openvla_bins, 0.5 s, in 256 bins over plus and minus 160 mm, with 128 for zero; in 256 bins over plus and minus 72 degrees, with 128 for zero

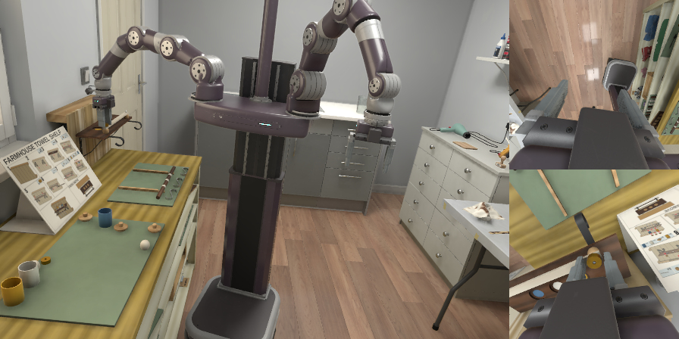R -680 -212 1649, -10 93 36, -25 33 -91, 37. L 319 -14 1037, -10 93 37, -96 -18 20, 94. Base. Camera 739, 10 -93 -37

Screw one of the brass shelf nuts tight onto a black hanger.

128 128 128 130 108 120 99 128 128 128 128 128 128 255 128 128 128
